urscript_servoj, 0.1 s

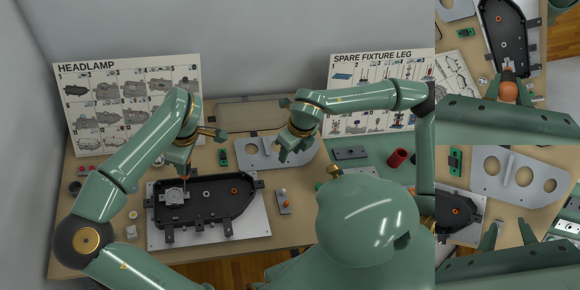R joints 135 29 -102 109 -98 101 -151, 479 -97 128, 1 0 -100, 27 -96 0, 44. L joints 148 42 -110 102 -98 115 -111, 503 210 207, 0 1 -100, -78 62 1, 29. Torso joints 170. Base. Camera 89 314 902, 52 -24 -82, -37 -93 4
servoj([2.3570, 0.5121, -1.7879, 1.9044, -1.7143, 1.7663, -2.6338]) # right
rq_move(152) # right
servoj([2.5890, 0.7325, -1.9127, 1.7819, -1.7041, 2.0089, -1.9389]) # left
rq_move(188) # left
set_torso([0.170])
set_base([0.000, 0.000, 0.0000])

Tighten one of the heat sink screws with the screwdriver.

servoj([2.3564, 0.5116, -1.7883, 1.9035, -1.7146, 1.7660, -2.6342]) # right
servoj([2.5688, 0.7359, -1.8859, 1.7836, -1.7260, 2.0259, -1.4198]) # left
rq_move(255) # left
